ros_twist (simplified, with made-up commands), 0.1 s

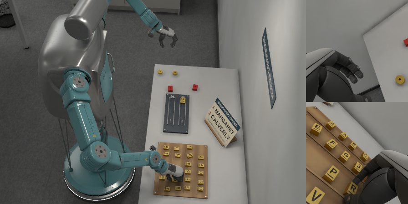R 489 -387 827, 4 0 -100, 100 -3 4, 12, tips 15 28 125, 15 66 126, 7 43 74. L 407 369 979, 0 -1 -100, -97 -24 0, 35, tips 15 -22 124, 24 -72 125, 6 -72 125. Base. Camera 458 -1265 2446, -5 64 -77, 100 8 0

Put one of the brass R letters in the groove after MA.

right_twist: {linear: {x: 0.000, y: 0.000, z: 0.000}, angular: {x: 0.00, y: 0.00, z: 0.00}}
right_gripper: {position: 0.000}
right_thumb: {thumb_x: 0.000, thumb_y: 0.048, thumb_z: -0.009}
right_index: {index_x: 0.006, index_y: -0.050, index_z: -0.015}
right_middle: {middle_x: 0.008, middle_y: 0.001, middle_z: -0.024}
left_twist: {linear: {x: 0.000, y: 0.000, z: 0.000}, angular: {x: 0.00, y: 0.00, z: 0.00}}
left_gripper: {position: 0.036}
left_thumb: {thumb_x: 0.000, thumb_y: 0.000, thumb_z: 0.000}
left_index: {index_x: 0.000, index_y: 0.000, index_z: 0.000}
left_middle: {middle_x: 0.000, middle_y: 0.000, middle_z: 0.000}
cmd_vel: {linear: {x: 0.000, y: 0.000}, angular: {z: 0.00}}
